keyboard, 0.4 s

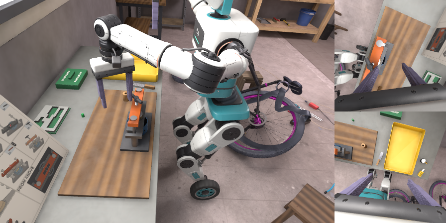R -39 334 1060, 0 100 0, -6 0 100, 128. L -150 469 592, 0 100 0, -87 0 -50, 84. Base. Camera 656, 4 65 76, 100 -7 0

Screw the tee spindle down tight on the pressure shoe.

L> d30 w17
